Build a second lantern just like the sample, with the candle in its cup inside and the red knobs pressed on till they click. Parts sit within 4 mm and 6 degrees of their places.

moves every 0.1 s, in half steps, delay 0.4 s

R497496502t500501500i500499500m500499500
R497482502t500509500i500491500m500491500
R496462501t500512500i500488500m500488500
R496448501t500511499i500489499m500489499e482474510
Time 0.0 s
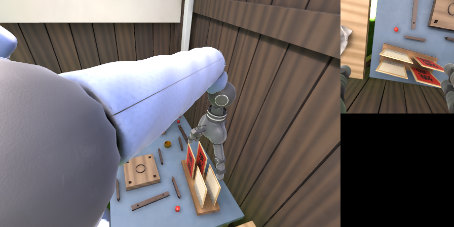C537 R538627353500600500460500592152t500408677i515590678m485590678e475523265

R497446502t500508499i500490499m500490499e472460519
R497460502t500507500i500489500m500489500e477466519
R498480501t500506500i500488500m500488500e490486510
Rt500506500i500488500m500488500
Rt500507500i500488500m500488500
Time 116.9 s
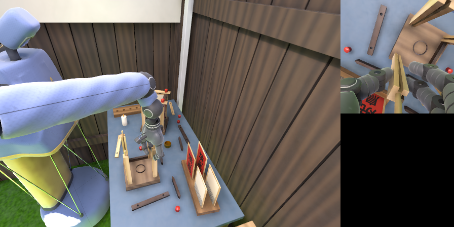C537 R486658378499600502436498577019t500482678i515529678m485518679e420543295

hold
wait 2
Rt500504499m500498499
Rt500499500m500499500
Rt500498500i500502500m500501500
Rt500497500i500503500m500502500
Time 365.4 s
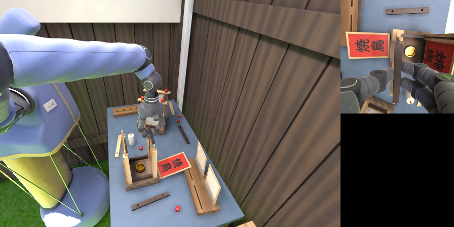C537 R482641395497600499404497471007t500484676i515514678m485514678e420527311

R498506501
R497506502
R498506504
hold
hold
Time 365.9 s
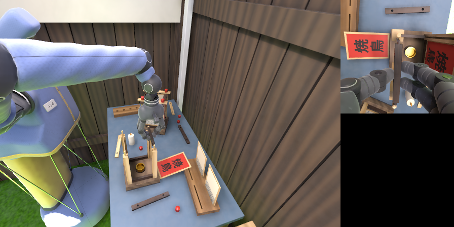C537 R482643395497600499404496471007t500484676i515514678m485514678e422529311

hold
R498500501500502500500
R498502501
R499504503500502500500
R499504503
R498504501
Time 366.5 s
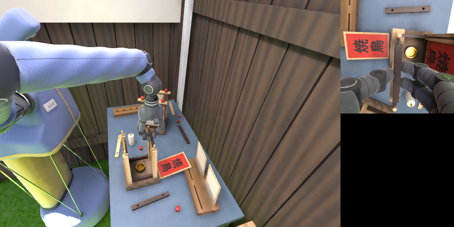C537 R482645395497600499404497471007t500484676i515514678m485514678e422529311

R497502502
R497504502
R498504504
R498506504
R498504501
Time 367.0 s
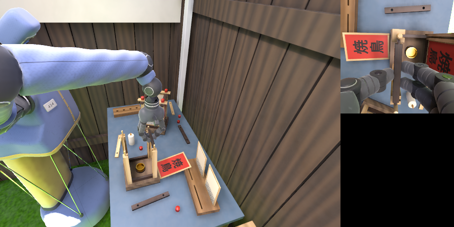C537 R482646395496600499404496472007t500484676i515514678m485514678e423530310

R498502501
hold
R497498502
hold
hold
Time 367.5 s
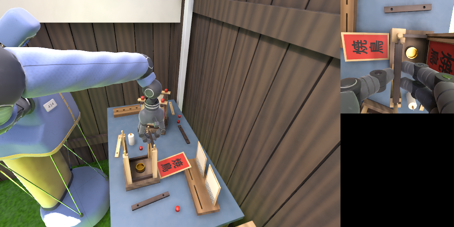C537 R482648395496600499404496472007t500484676i515514678m485514678e424532310

R499512503
R501528504499500503500e517514507
R501544504497498507500e526518516
R499552503497498509500e534526518
R500558500497500509500e536532516
R501558502497502507500
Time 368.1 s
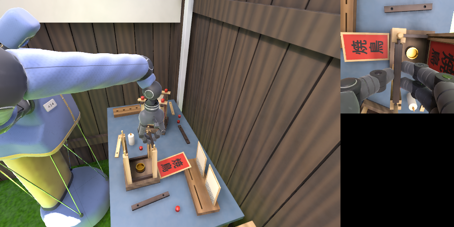C537 R482651395496600499404496472007t500484676i515514678m485514678e424532310

R499558503497500507500
R497558502497500507500
R497558502
R498558501e523534501
R498556501e520534501
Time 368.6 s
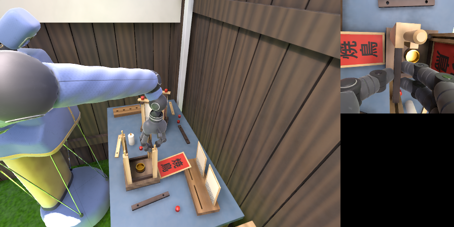C537 R483666396488599497405488472007t500484676i515514678m485514678e433539315

R497556502e520536501
R497558502e523550494
R498556501e525570483
R497550499e520564484
R498540501
